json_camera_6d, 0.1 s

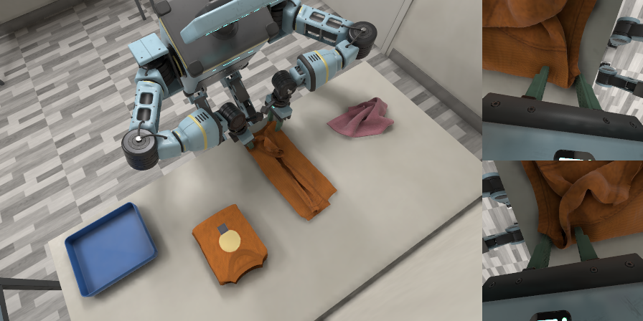R 27 -75 1123, 28 36 89, 52 72 -45, 39. L 134 -150 1150, -8 57 82, -51 -73 46, 45. Base. Camera 999, -7 -43 -90
{"right": {"position": [0.027, -0.075, 1.123], "rotation": [0.805, -0.593, -0.014, 0.524, 0.722, -0.452], "gripper": 0.039}, "left": {"position": [0.134, -0.150, 1.150], "rotation": [-0.856, 0.383, -0.346, -0.511, -0.726, 0.460], "gripper": 0.045}, "base": [0.000, 0.000, 0.000]}

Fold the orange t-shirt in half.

{"right": {"position": [0.029, -0.071, 1.122], "rotation": [0.807, -0.590, -0.016, 0.521, 0.724, -0.452], "gripper": 0.037}, "left": {"position": [0.137, -0.145, 1.149], "rotation": [-0.857, 0.376, -0.352, -0.509, -0.722, 0.469], "gripper": 0.041}, "base": [0.000, 0.000, 0.000]}
